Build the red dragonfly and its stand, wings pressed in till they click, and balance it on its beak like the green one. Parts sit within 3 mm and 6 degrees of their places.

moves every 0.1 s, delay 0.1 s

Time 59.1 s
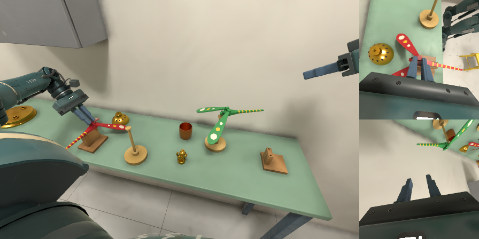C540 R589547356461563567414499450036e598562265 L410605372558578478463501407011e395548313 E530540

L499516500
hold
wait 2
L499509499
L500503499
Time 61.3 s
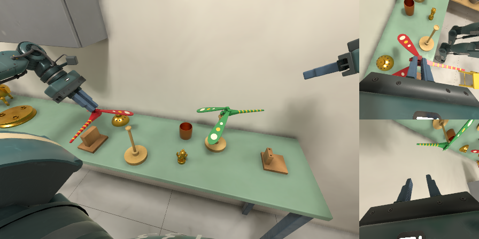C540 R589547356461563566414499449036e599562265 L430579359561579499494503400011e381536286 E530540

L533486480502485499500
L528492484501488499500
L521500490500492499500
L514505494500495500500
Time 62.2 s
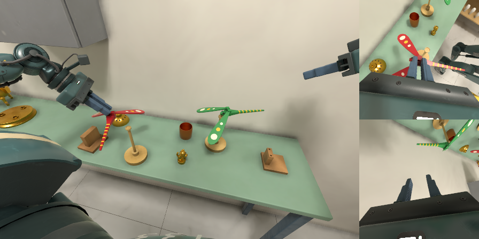C540 R589547356461563567414499450036e599562265 L443576351560579512513505401011e378533277 E530540

hold
L508501495
L517501489501500500500
L522501484
L523501483
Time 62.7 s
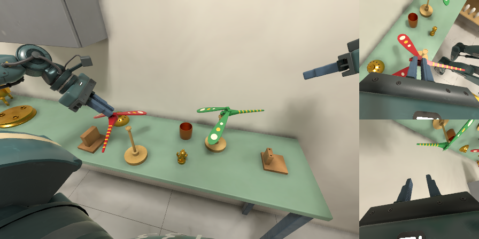C540 R589547356461563567414499450036e599562265 L448577348560579513513505401011e378532276 E530540

L522501484
L521502486
L514505490
L507508494
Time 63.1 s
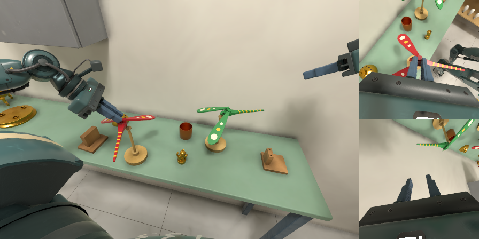C540 R589547356461563567414499450036e599562265 L457578342560579513513506401011e378532276 E530540

L502506498
hold
hold
hold
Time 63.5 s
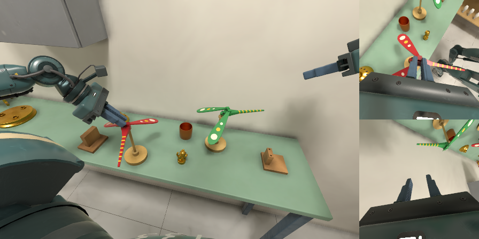C540 R589547356461563567414499450036e599562265 L458580341560579513514505401011e378531276 E530540

L500501501e500503501
L500503501e499505500
L500504500e500502500
L500503499
L500502500
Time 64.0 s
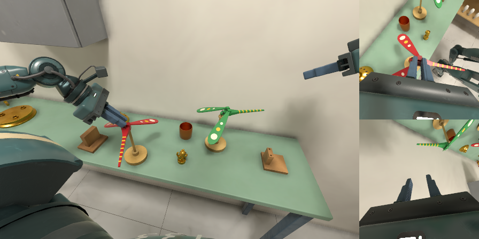C540 R589547356461563567414499450036e599562265 L458581341560579513514505401011e378532276 E530540

L499502500
L499502500
hold
hold
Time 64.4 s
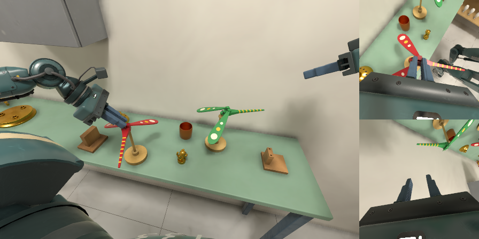C540 R589546356461563567414499450036e599562265 L458581342560579513514506401011e378532276 E530540

L500501500500500500514
hold
L500500500
hold
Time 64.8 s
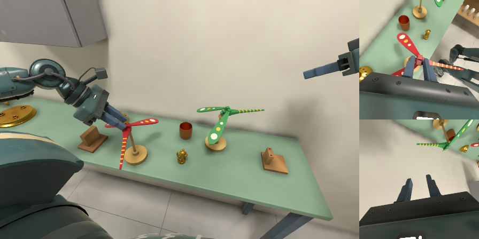C540 R589546356461563567414499450036e599562265 L457581341560579513514506401025e378532276 E530540

L500498500
L498491500
L494484499
L492479499
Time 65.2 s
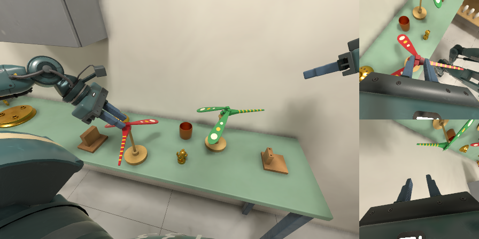C540 R589546356461563567414499450036e599562265 L456578341560579513514506401025e378532274 E530540

L489477500
L482476506
L474475513500500500540
L467477518500500500540
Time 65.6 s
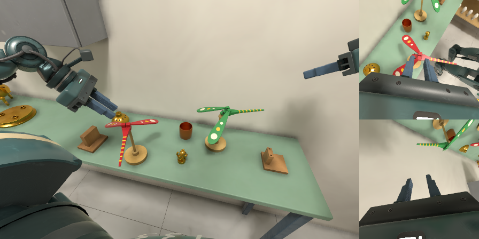C540 R589546356461563567414499450036e599562265 L449568343560579513513506401029e378532272 E530540

L465479521500500500540
L467483521500500500532e501505510
L471487519
L478491515
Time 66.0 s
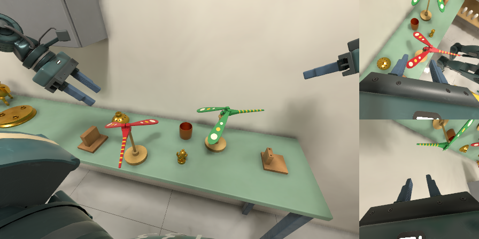C540 R589547356461563567414499450036e599562265 L437561351560579513513506401061e378533274 E530540

L484494510
L492497505
hold
hold
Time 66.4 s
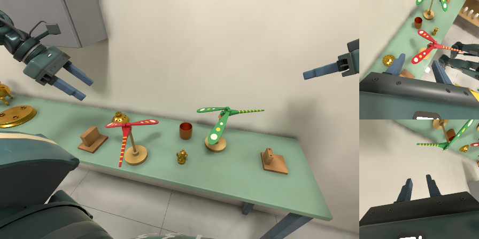C540 R589547356461563567414499450036e599562265 L431559354560579513513506401070e378533277 E530540

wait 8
L500500501
hold
hold
hold
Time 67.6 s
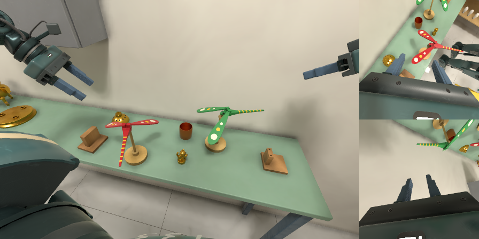C540 R589547356461563567414499450036e599562265 L431559354560579513513506401070e378533277 E530540

hold
hold
hold
hold
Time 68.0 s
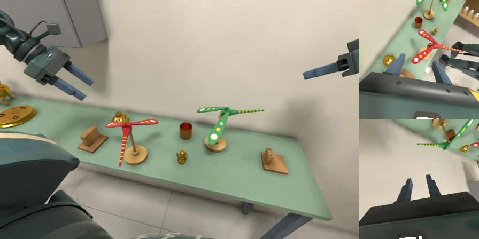C540 R589547356461563567414499450036e599562265 L431559354560579513513506401070e378533277 E530540

done
